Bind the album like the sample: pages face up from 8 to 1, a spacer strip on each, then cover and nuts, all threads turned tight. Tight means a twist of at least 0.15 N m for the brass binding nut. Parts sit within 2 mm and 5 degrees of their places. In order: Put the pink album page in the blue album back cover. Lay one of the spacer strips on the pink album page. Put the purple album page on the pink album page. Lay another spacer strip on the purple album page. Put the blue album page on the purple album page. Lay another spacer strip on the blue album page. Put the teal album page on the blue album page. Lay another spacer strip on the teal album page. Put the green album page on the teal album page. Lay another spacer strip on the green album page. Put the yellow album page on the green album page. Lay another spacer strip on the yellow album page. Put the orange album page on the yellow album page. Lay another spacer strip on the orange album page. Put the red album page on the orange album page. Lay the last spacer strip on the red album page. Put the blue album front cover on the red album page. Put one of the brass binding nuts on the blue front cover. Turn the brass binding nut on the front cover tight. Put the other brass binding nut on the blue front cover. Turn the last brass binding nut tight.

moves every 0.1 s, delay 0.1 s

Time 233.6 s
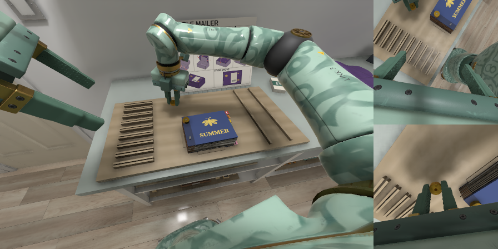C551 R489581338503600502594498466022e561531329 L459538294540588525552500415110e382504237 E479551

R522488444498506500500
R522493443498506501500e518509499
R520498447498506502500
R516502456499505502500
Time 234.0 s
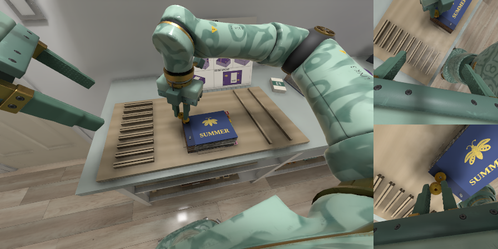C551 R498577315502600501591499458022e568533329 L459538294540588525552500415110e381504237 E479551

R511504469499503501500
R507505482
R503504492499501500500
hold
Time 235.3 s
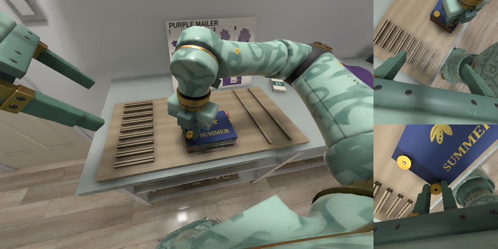C551 R502581305499600500589501455022e571538328 L459538294540588525552500415110e381504237 E479551

R500504499
R500503500
R500503500
R500503499
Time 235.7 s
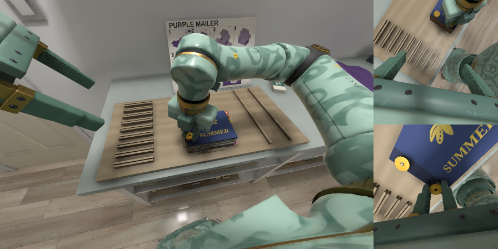C551 R502583305499600500589501455022e571539328 L459538294540588525552500415110e382504237 E479551

R500502499
R500502499500499501500
hold
R500499500500500500500
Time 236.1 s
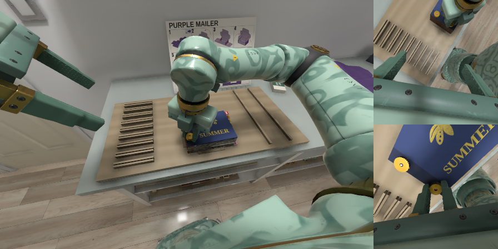C551 R502584305499600500589501455022e571540328 L459538294540588525552500415110e382504237 E479551

hold
hold
hold
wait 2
R500499499499519500500
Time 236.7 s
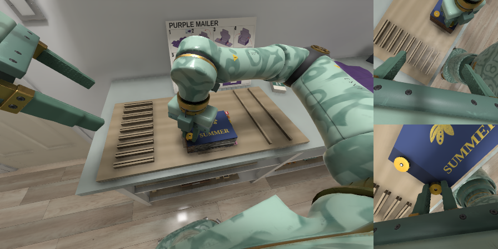C551 R502584305499600500589501455022e571539328 L459538294540588525552500415110e382504237 E479551

R501499499499538500500
R501499499499548500500
R501499499498548499500
R500499500498548499500
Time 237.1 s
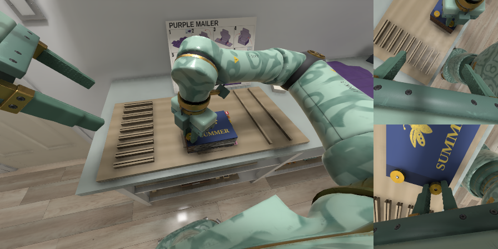C551 R503584305498600500555501416022e571544328 L459538294540588525552500415110e382504237 E479551

R500500500498545499500
R500500500499529500500
R501500500499511500500
R501499500500502500500
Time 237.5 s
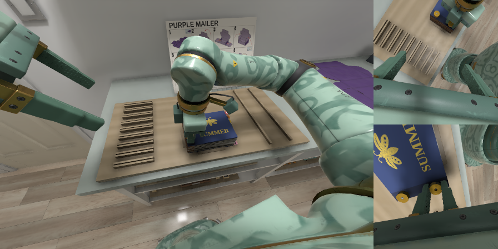C551 R502584305498600500506500400022e570548328 L459538294540588525552500415110e382504237 E479551

hold
hold
R500499500500500500511
hold
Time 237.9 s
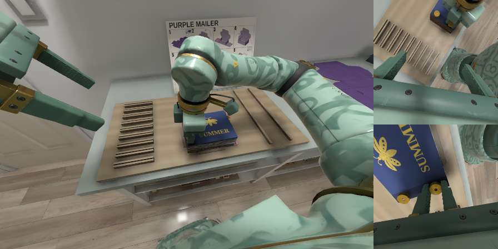C551 R502584305498600500505500400022e570548328 L459538294540588525552500415110e382504237 E479551

hold
R501500499
R501500499500496500500
R500500499501476500500
